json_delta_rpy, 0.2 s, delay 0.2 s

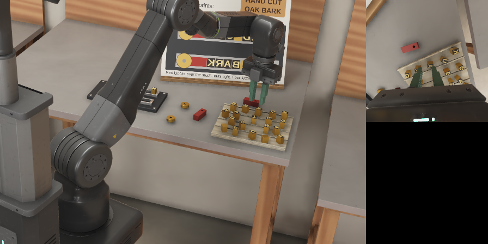R 658 -224 913, -1 0 -100, -12 -99 0, 24. Camera -921 -749 1800, 77 38 -52, 48 -88 7

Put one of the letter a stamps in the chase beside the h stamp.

{"arm": {"position": {"x": 0.3, "y": -0.6, "z": -3.6}}}
